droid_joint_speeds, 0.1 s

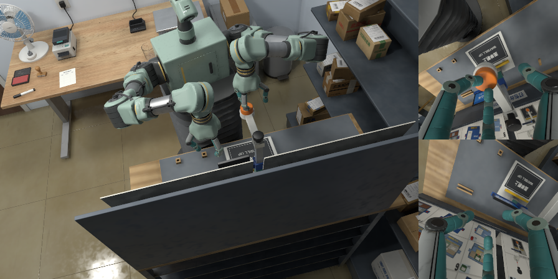R joints 119 23 -87 77 -119 139 111, 508 -123 1238, 1 1 -100, 26 96 2, 58, tips 0 -37 146, 32 18 147, -32 18 147. L joints 109 26 -67 115 -118 138 122, 376 84 1191, 9 -3 -100, 19 98 -1, 51, tips 0 66 146, 16 -10 146, -14 -7 147. Torso joints 377. Base. Camera 1103 -262 2137, -56 13 -82, 40 91 -12

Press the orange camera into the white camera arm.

[0.00, 0.00, 0.00, 0.01, 0.00, 0.00, 0.01, 0.59, 0.000, 0.000, 0.000, 0.000, 0.000, 0.000, 0.000, 0.000, 0.000, 0.08, 0.00, -0.01, -0.07, 0.03, 0.04, -0.07, 0.62, 0.000, 0.000, 0.000, -0.010, 0.007, 0.001, 0.000, 0.000, 0.000, 0.000, 0.000, 0.000, 0.00]
